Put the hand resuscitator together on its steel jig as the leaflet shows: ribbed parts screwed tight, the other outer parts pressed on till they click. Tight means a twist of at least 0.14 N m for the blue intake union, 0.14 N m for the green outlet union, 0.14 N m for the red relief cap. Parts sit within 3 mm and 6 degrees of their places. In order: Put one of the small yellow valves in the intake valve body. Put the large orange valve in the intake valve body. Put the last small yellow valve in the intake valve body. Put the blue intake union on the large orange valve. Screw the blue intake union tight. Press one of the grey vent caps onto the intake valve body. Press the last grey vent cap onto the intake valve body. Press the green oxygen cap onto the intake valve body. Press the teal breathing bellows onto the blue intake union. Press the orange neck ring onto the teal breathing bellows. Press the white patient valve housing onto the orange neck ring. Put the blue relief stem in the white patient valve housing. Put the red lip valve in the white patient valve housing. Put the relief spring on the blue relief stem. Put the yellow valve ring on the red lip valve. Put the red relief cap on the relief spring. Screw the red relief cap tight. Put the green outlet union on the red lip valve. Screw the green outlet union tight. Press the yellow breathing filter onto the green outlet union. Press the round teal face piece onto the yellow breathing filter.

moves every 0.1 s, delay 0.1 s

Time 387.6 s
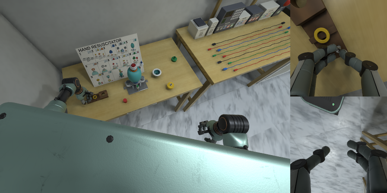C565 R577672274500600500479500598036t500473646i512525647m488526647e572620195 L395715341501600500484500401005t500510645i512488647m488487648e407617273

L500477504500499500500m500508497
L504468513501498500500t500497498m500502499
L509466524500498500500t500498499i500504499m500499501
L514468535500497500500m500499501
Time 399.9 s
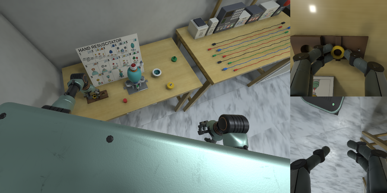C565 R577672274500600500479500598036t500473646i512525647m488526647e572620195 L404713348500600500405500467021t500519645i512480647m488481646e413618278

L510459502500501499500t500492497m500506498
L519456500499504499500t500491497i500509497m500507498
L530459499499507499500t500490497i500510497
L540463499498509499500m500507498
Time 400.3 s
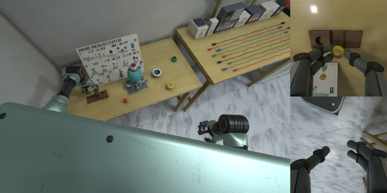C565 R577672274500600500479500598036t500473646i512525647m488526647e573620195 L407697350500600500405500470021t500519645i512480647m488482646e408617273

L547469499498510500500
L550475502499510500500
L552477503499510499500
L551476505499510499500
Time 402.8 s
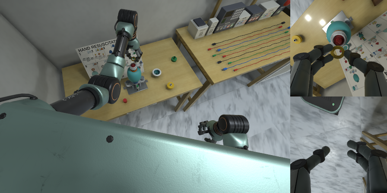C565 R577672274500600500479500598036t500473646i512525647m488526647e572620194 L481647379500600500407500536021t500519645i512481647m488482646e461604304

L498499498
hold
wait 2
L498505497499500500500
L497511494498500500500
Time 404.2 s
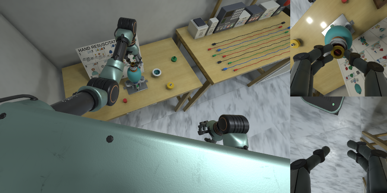C565 R577672274500600500479500598036t500473646i512525647m488526647e572620195 L480656377501600496407502536021t500519645i512481647m488482646e460606302

hold
Lt500495499i500505499m500504499
Lt500501500i500501500m500501500
L499498499t500501500i500498500m500498500
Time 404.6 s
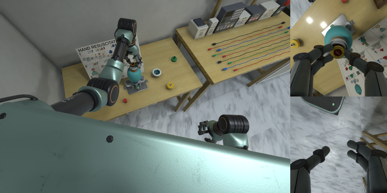C565 R577672274500600500479500598036t500473646i512525647m488526647e572620195 L480656377501600496407502536022t500520646i512480647m488482646e460606302

Lt500502500i500497500m500497500
L500498499t500503500i500496500m500496500
L500496499t500505500i500495500m500494500
L500489499m500496500
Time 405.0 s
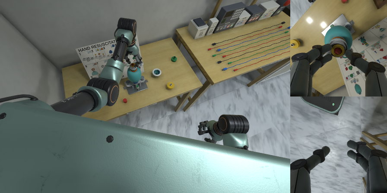C565 R577672274500600500479500598036t500473646i512525647m488526647e572620195 L480656377501600496407502536028t500523646i512477647m488479646e460606302

L499483497i500498499m500497500
L496487486500497500500
L493498472499494500500
L490511461499492500500
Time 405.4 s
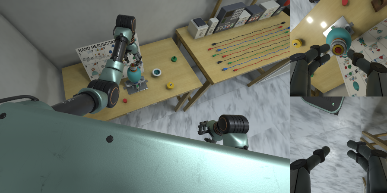C565 R577672274500600500479500598036t500473646i512525647m488526647e572620194 L479651373501600496406502533035t500526646i512474646m488475646e460608301

L488520456500491500500
L486525455500489500500
L485526456500488501500
L485527459500485501500
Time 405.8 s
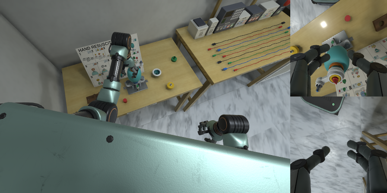C565 R577672274500600500479500598036t500473646i512525647m488526647e572620195 L474660356502600497402502519035t500526646i512474646m488475646e457619285

L485529464500483501500
L486529474500482501500
L488529483500482501500
L490531490500482501500
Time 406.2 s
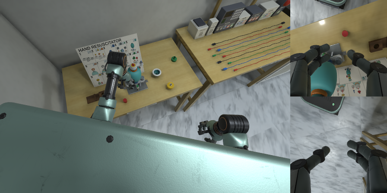C565 R577672274500600500479500598036t500473646i512525647m488526647e572620195 L468672343501600497400501494035t500526646i512474646m488475646e453625269

L491531495501482501500
L491531499501482501500
L491531501501482500500
L490530502501482500500
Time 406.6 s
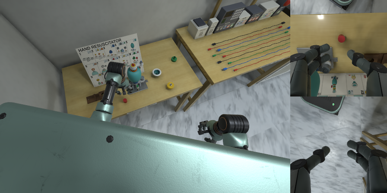C565 R577672274500600500479500598036t500473646i512525647m488526647e572620195 L464686341500600498405499469035t500526646i512474646m488475646e449627264

L489531501501482500500
L490528500501484500500
L492524500501487500500
L495514499501493500500
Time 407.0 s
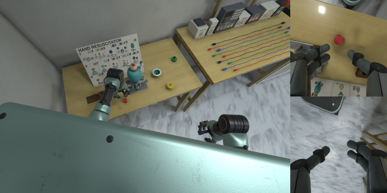C565 R577672274500600500479500598036t500473646i512525647m488526647e572620195 L460699342500600499416499446035t500526646i512474646m488475646e445627266

hold
hold
hold
L500499499500500500500
hold
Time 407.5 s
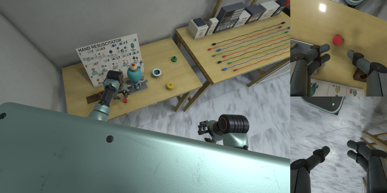C565 R577672274500600500479500598036t500473646i512525647m488526647e572620195 L459701342500600500418500443035t500526646i512474646m488475646e444627266

L501502499500497500500
L502506497500491500500
L503510496500487500500
L503511495500486500500
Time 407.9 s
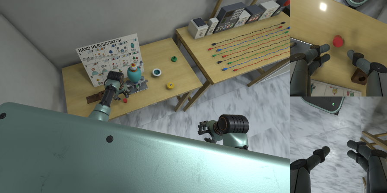C565 R577672274500600500479500598036t500473646i512525647m488526647e572620195 L460703341500600499423500436035t500526646i512474646m488475646e444627266

L503511496501486500500
L502510496501486500500
L501513497500489500500
L500516499
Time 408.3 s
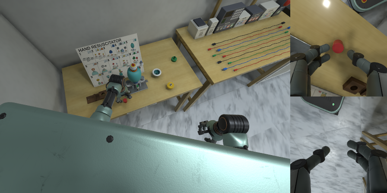C565 R577672274500600500479500598036t500473646i512525647m488526647e572620195 L461708340500600500438500422035t500526646i512474646m488475646e446627265

L500516500
L499513500
L499508499501500500500
hold
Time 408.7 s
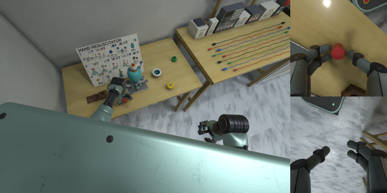C565 R577672274500600500479500598036t500473646i512525647m488526647e572620195 L461715340500600499440500420035t500526646i512474646m488475646e446626268

hold
L500499499
hold
hold
L500499500
